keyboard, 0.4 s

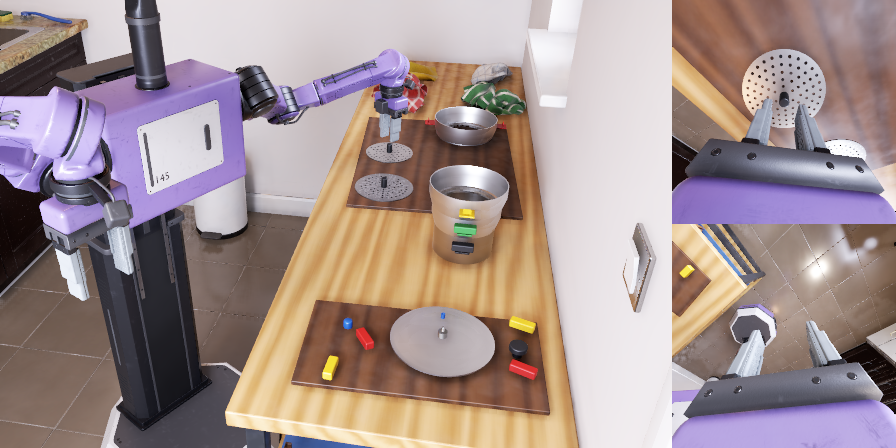R -305 513 713, 0 100 0, -59 0 -81, 60. L 160 801 1823, 0 100 -1, 60 -1 -80, 34. Base. Camera 871, 0 52 85, 100 0 0

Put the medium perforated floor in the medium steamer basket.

L> d2 f17 w1
